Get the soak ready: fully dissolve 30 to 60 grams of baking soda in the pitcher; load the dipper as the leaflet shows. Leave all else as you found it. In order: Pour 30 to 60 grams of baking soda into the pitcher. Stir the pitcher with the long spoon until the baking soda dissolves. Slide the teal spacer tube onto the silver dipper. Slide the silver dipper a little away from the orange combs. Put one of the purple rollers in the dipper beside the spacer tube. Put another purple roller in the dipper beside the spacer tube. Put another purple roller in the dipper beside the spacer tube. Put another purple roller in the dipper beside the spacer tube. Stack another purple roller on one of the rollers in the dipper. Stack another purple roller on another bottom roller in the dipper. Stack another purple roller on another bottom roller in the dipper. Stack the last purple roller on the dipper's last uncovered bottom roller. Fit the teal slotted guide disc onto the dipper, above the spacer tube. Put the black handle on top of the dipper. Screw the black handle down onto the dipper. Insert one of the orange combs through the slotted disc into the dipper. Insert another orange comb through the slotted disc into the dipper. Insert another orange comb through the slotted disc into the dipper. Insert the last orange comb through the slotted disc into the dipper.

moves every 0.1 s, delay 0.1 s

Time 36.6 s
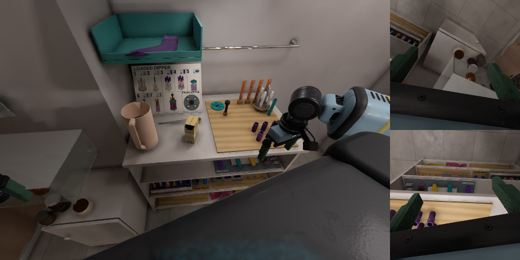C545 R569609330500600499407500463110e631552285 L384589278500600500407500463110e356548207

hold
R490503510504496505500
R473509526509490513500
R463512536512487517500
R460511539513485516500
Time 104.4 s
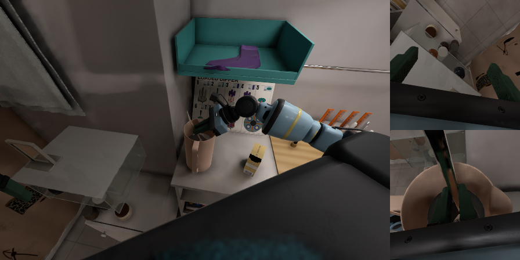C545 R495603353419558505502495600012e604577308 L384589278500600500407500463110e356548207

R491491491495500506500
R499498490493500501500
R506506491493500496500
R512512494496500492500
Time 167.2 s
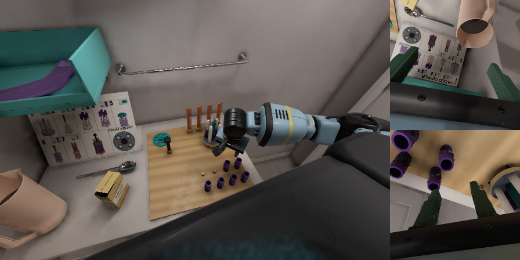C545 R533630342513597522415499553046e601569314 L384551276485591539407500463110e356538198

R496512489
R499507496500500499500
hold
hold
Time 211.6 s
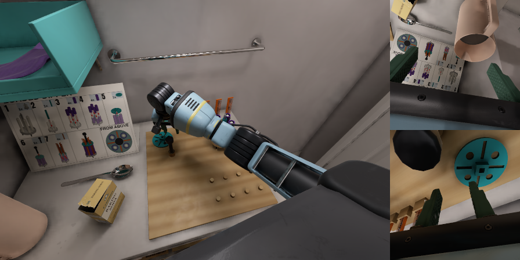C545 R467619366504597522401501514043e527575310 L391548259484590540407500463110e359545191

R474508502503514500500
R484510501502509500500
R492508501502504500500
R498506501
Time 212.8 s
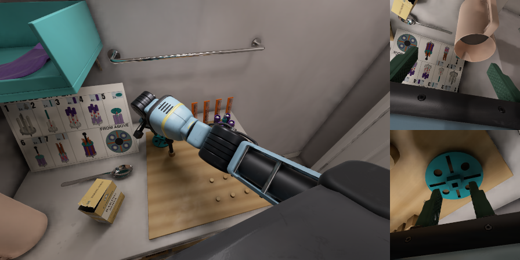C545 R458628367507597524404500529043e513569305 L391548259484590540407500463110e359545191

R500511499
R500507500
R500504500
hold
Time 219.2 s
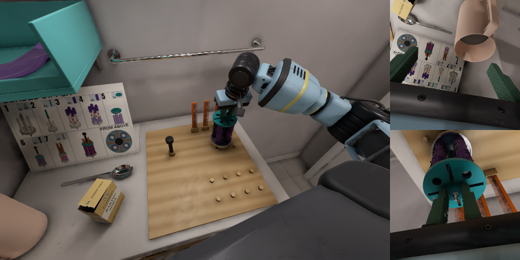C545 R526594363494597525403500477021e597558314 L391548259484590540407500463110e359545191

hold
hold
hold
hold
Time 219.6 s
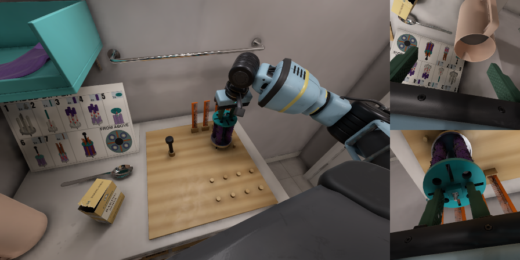C545 R526594363494597525403500477036e597558314 L391548259484590540407500463110e359545191

hold
R494484498
R487471496498500500516
R475479492496500499500
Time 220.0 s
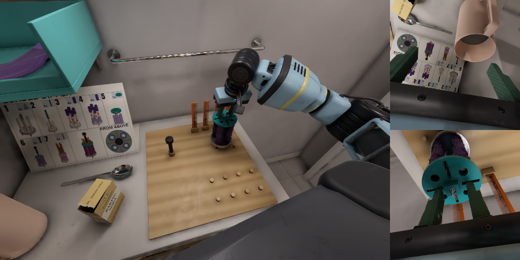C545 R524587362494597524403499476044e594556316 L391548259484590540407500463110e359545191

R463495489495500499500
R454507487494499499500
R451512485494499498500e458498512
R450515484494500498500e457493510
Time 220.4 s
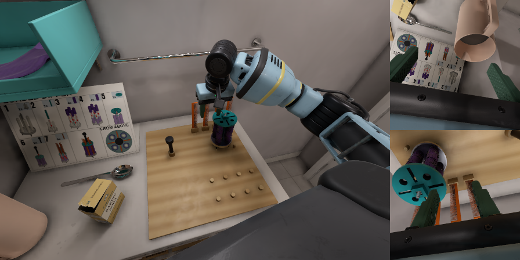C545 R505589356496599516403500476052e577556322 L391548259484590540407500463110e359545191

R450514484494500498500e455497507
R449514484493500499500
R450515485493500499500
R456516487494500499500
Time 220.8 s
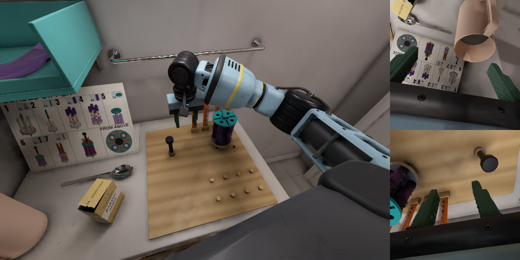C545 R486594350498600507403500476052e561556324 L391548259484590540407500463110e359545191

R464517488495500499500
R476515492
R488512496499500500500
R496506499
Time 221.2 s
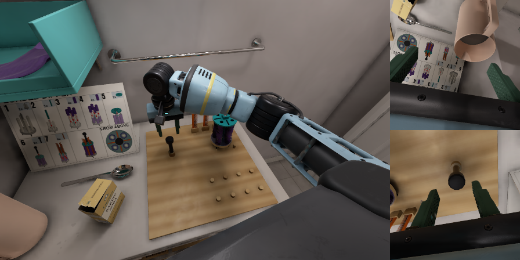C545 R472602345500600500403500476052e544559322 L391548259484590540407500463110e359545191

hold
hold
R500500500
R500502500
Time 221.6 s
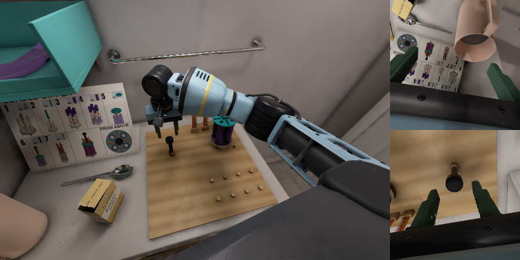C545 R471602345500600500403500476052e544559321 L391548259484590540407500463110e359545191

R501509501
R501516501
R501519501
R501518500
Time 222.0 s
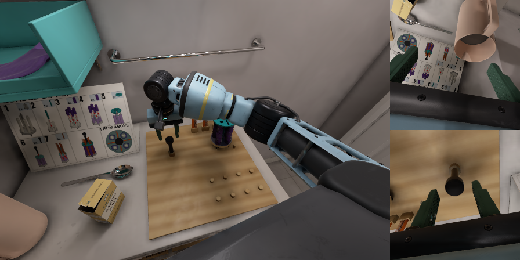C545 R472608345500600500403500476052e544562321 L391548259484590540407500463110e359545191

R500513500
R500508500500500500475
R500504500
hold
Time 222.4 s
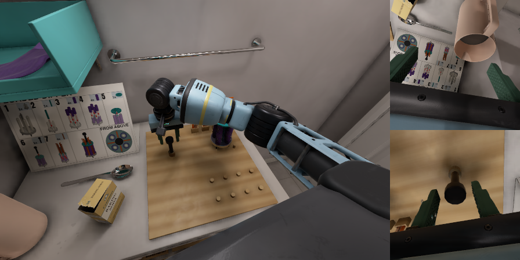C545 R472612345500600500403500476037e544564320 L391548259484590540407500463110e359545191

hold
hold
hold
R500497500500499500495e500495502
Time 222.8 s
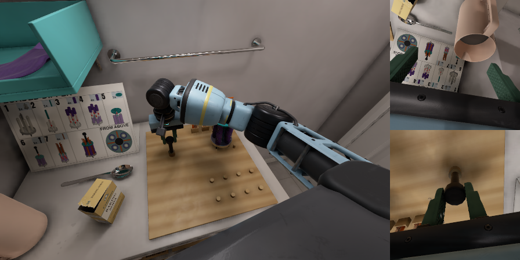C545 R472612346500600500403500476031e544564320 L391548259484590540407500463110e359545191

R501480500500496500500e501487504
R504463501500492500500e503481506
R509462502500482500500e506480506
R513472503500471499500
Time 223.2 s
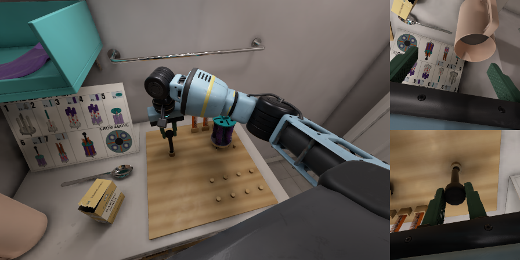C545 R474600346500600500408500462030e546558322 L391548259484590540407500463110e359545191

R516478505500464500500
R518483505500460500500
R519484506500458499500
R519484506500457499500
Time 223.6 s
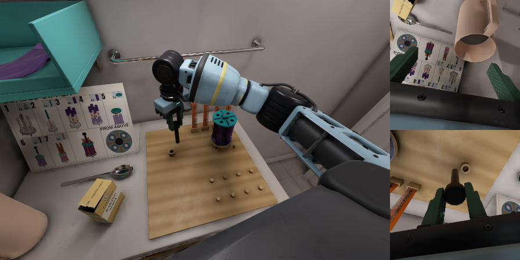C545 R481591348500600500445500417030e553553324 L391548259484590540407500463110e359545191

R519484505500457499500e518483503
R519484505500457500500e520477503
R519484505500457500500e518481502
R520485506500457499500
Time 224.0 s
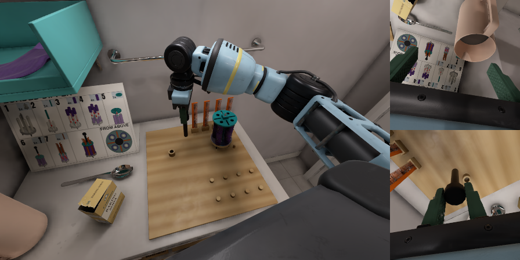C545 R490584351499600500507500400030e561545325 L391548259484590540407500463110e359545191

R520485505500457499500
R518483506500458500500e515489499
R519484506500458500500e516482499
R519484505500457499500e516483498
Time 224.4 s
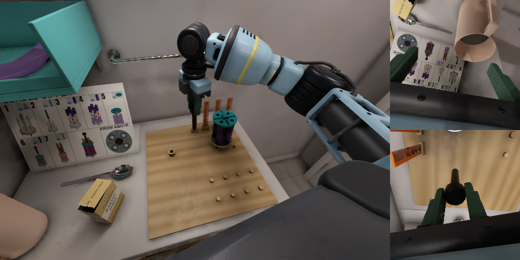C545 R498577353500600500566500425030e568539325 L391548259484590540407500463110e359545191

R519485505500457499500e516489497
R519484506500457500500
R519484506500457500500e514487497
R519485505500457500500e515484496
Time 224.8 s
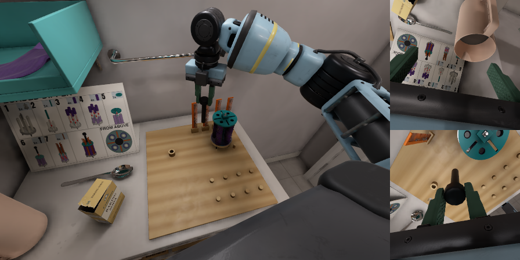C545 R506571355500600500596500472030e573536324 L391548259484590540407500463110e359545191

R519484505501458500500e514488496
R520485506501460500500e512494497
R522490506500466499500e512496497
R522495507500475499500
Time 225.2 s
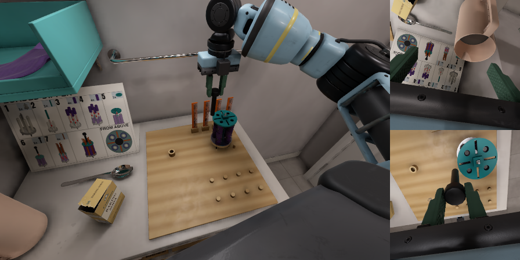C545 R514565358500600500595500533030e579531322 L391548259484590540407500463110e359545191

R519499506500486500500
R513502504500494500500
R507501502
hold
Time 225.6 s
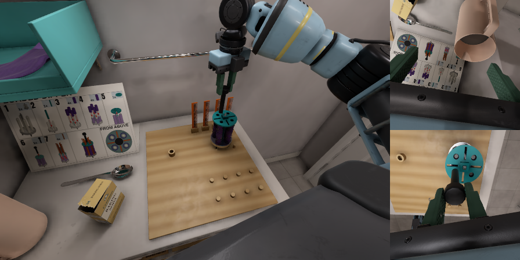C545 R522565360500600500587500550030e584531321 L391548259484590540407500463110e359545191

R500500500500500500500
hold
hold
R505501503
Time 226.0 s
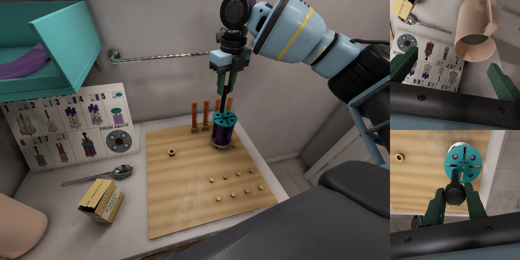C545 R522565360500600500587500550030e585531321 L391548259484590540407500463110e359545191

R510503505
R511504505
R508503504
R505502502
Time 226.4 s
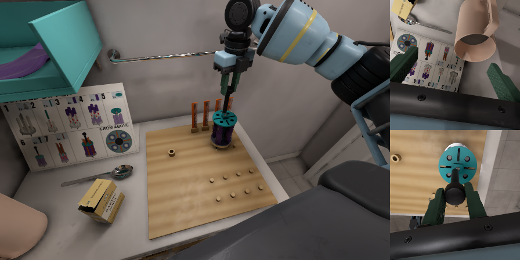C545 R526566362500600500587500550030e587532320 L391548259484590540407500463110e359545191

R502502501
hold
hold
hold
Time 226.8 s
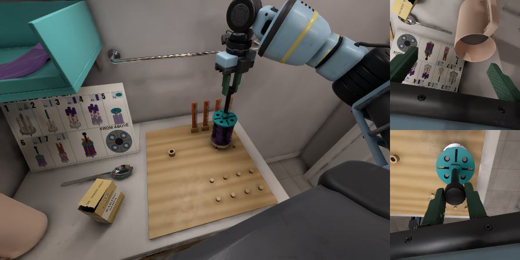C545 R526567362500600500587500550030e587532320 L391548259484590540407500463110e359545191

R500501500
R500503500
R500505500
R501505500
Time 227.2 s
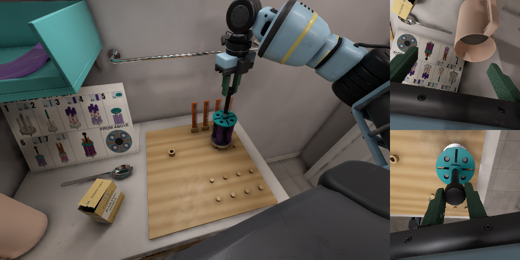C545 R526568363500600500587500550030e588533320 L391548259484590540407500463110e359545191

R500504500
R500504500
R500504500
R500504500
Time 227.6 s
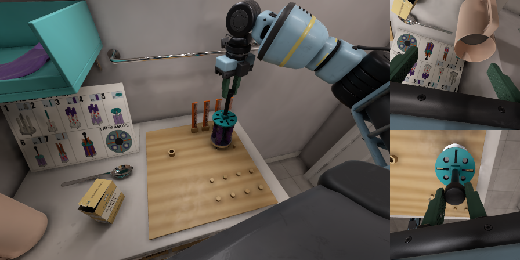C545 R526569363500600500587500550030e588534320 L391548259484590540407500463110e359545191

R500500500
hold
hold
hold
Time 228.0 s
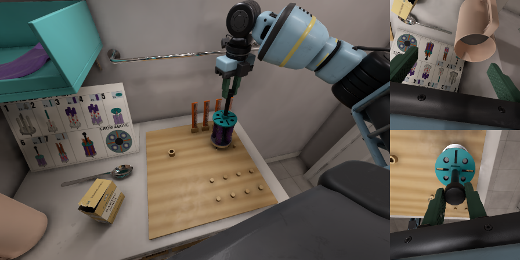C545 R527569363500600500587500550030e588534320 L391548259484590540407500463110e359545191

hold
hold
R500502499
R500503499500503500500
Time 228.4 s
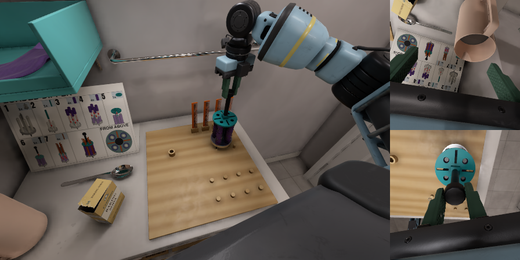C545 R526569363500600500587500550030e588534320 L391548259484590540407500463110e359545191

R500504500500522500500
R500504500499543500500
R500504500499552500500
R500504500499554500500e500499500
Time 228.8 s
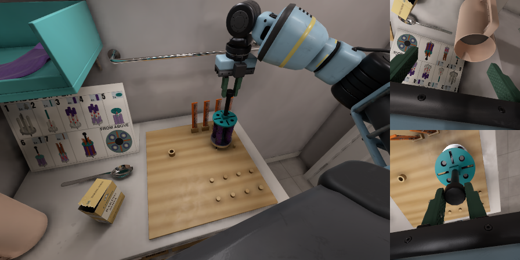C545 R526569363500600500600500500030e588535320 L391548259484590540407500463110e359545191

R500504500499554501500e502498499
R500504500500551501500
R500504500500539500500
R500504500499526500500
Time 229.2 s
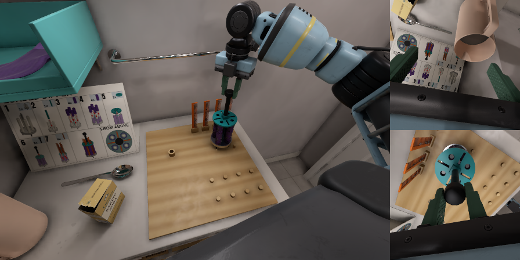C545 R526570363500600501576500435030e588534320 L391548259484590540407500463110e359545191

R500504500499520501500
R500504499500518501500
R500504499500518500500
R500504500500521500500
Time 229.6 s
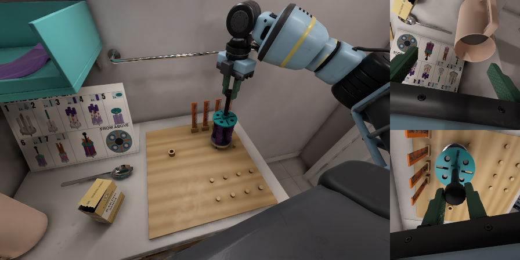C545 R526570363500600501554501416030e588534320 L391548259484590540407500463110e359545191

R500504501499533500500e500499500
R500504500499546500500e500498500
R500504500500553500500e502500499
R500504499500551501500e501501500
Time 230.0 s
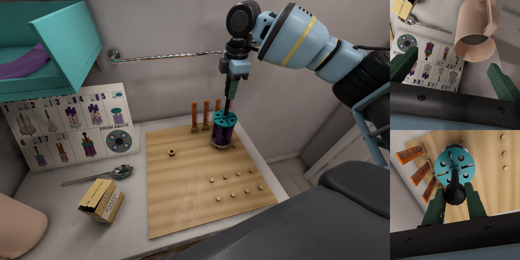C545 R526570363500600500505500400030e588534320 L391548259484590540407500463110e359545191

R500504500499539500500e500501500
R500504500499526500500
R500504500499520500500
R500504499499518500500
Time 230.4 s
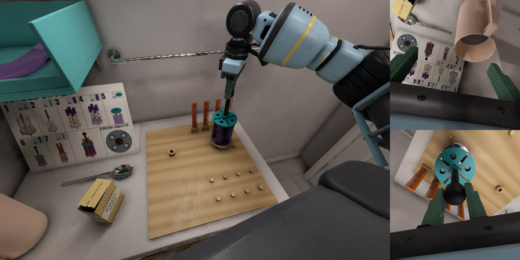C545 R526569363500600501455500411030e588533320 L391548259484590540407500463110e359545191

R500504499500518500500
R500504499499520500500
R500504500499533501500
R500504499499547501500e501500500
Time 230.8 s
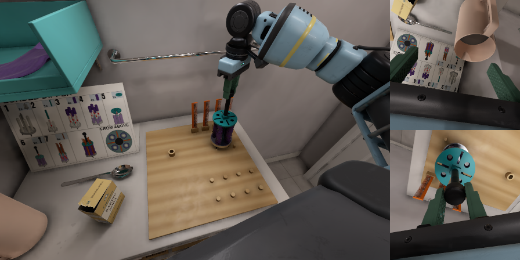C545 R526570363500600501424500435030e588534320 L391548259484590540407500463110e359545191

R500504499499553501500e502499499
R500504499499553501500
R500504500499554501500
R500504500499552501500
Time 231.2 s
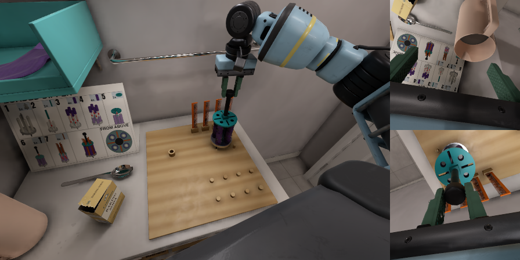C545 R527570363501600501400500509030e588534320 L391548259484590540407500463110e359545191

R499504500499539501500e500499500
R499504500499525501500
R500504499500519501500
R500504499500519501500
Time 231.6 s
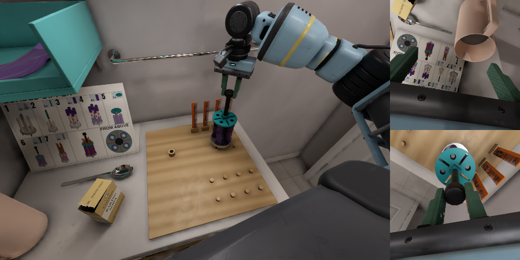C545 R526570363501600500414500552030e588533320 L391548259484590540407500463110e359545191

R500504500500519501500
R499504500499520501500
R499504500500533501500
R500504500500546501500e501500500
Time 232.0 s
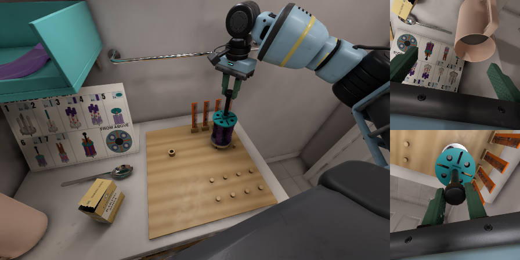C545 R526570363500600500439500579030e588533320 L391548259484590540407500463110e359545191

R500504500500552501500e501499500
R500504500500550501500e501500500
R500502500500532501500e501500500
R500501500500512500500
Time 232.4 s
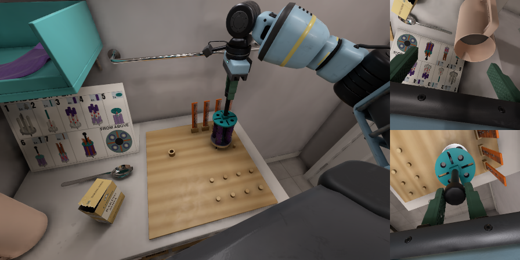C545 R527570363500600500497500600030e588533320 L391548259484590540407500463110e359545191

R500500500
hold
hold
R500500500500500500512
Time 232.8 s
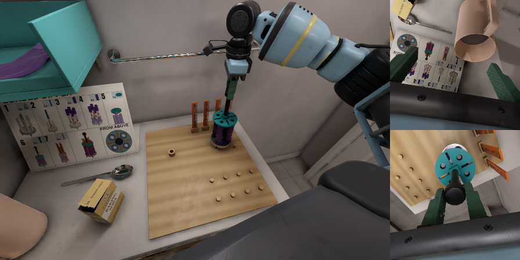C545 R527570362500600500501500600030e588533320 L391548259484590540407500463110e359545191

hold
hold
hold
R500500500500488500500
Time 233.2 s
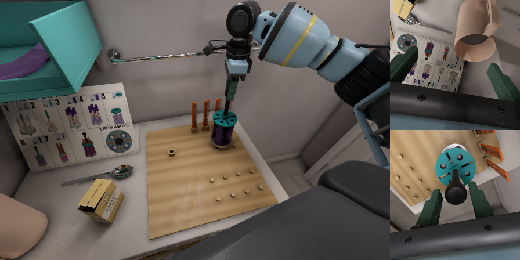C545 R527570362500600500501500600042e588533320 L391548259484590540407500463110e359545191

R500500500500466500500
R500501500500452500500
R500501500501447500500e499499501
R500501500501446499500
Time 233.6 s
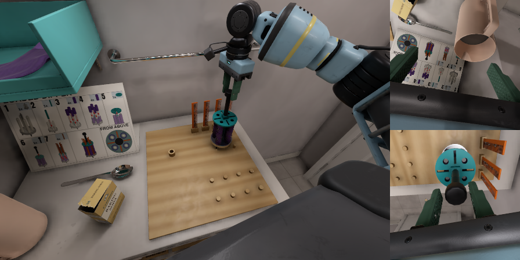C545 R527570362500600500450500587042e588533320 L391548259484590540407500463110e359545191

R500500500500446499500
R500500500500446500500
R500500500500447500500e500499500
R500500500500447499500
